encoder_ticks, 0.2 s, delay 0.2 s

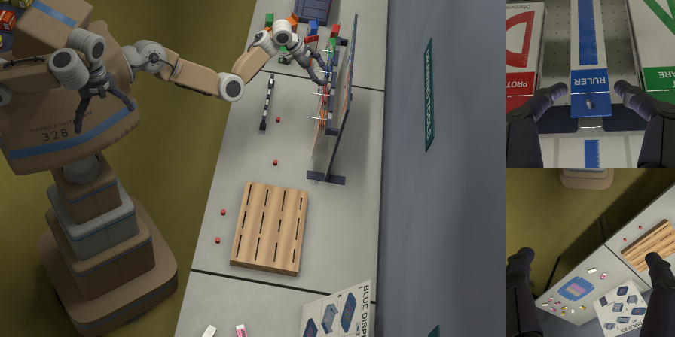R joints 156 -18 -124 50 63 107 -152, 253 49 537, 9 0 -100, 0 100 0, 126, tips 0 -74 146, 0 74 147. L joints 35 45 91 78 -41 -91 -103, 213 860 246, 47 53 -70, -74 67 1, 54, tips 0 36 146, 0 -35 146. Torso joints 577. Base. Camera 1239 -230 1729, -45 36 -82, 54 84 7
3821,1842,635,2621,2759,3268,317,126,0,-74,146,0,74,147,2450,2556,3080,2941,1586,1010,878,54,0,36,146,0,-35,146,577,0,0,2048

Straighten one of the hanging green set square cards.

3821,1842,635,2621,2760,3267,317,126,0,-74,146,0,74,147,2481,2537,3116,2997,1557,959,854,64,0,45,146,0,-45,146,577,0,0,2048
